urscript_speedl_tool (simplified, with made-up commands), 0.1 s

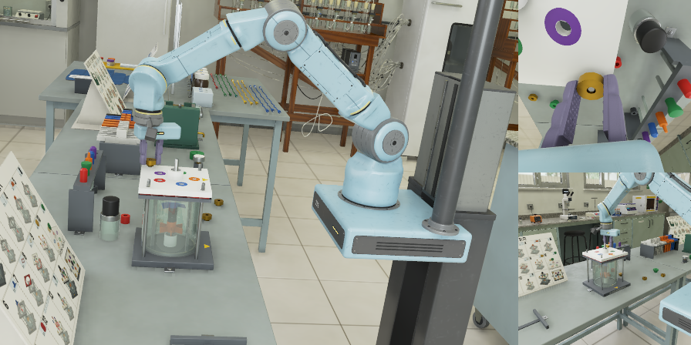R -223 436 1419, 0 100 -1, -89 0 -45, 25. Base. Camera 1421, 4 29 96, 99 -12 0

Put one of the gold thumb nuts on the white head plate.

speedl(in_tool([-0.029, -0.005, 0.001, -0.04, -0.02, 2.25]), a=5)
rq_move(195)
set_base([0.000, 0.000, 0.00])
